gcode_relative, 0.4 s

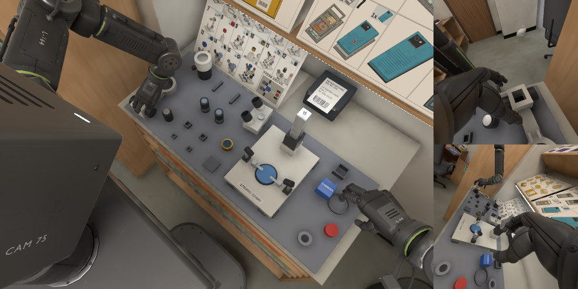R 407 -231 270, 9 25 -97, 35 90 26, 42, tips 13 12 104, 20 67 105, 6 67 105, -9 34 55, -18 33 50. L 349 418 96, 4 41 -91, 97 20 14, 73, tips 12 4 105, 20 -83 106, 5 -82 105, -9 -34 55, -18 -33 50. Base. Camera 144 -141 883, 28 32 -91, 68 -73 -5

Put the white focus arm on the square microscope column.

T1 G91 G1 X-0.1 Y0.3 Z0.1
T2 G91 G1 X-6.1 Y11.4 Z-1.2 A-3.9 B3.3 C-2.8 S73.6
